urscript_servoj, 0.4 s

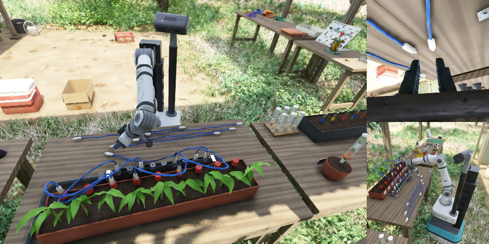R joints -9 14 97 -37 85 -57, 522 -59 81, -11 -63 -77, 97 -24 6, 23. Torso joints 186. Base. Camera 1111 208 726, -77 3 -64, -2 100 6
servoj([-0.1644, 0.2501, 1.6995, -0.6486, 1.4809, -0.9880])
rq_move(201)
set_torso([0.186])
set_base([0.000, 0.000, 0.0000])

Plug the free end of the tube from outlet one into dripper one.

servoj([-0.1687, 0.3049, 1.7567, -0.7330, 1.4455, -0.9781])
set_base([0.000, 0.000, 0.0003])
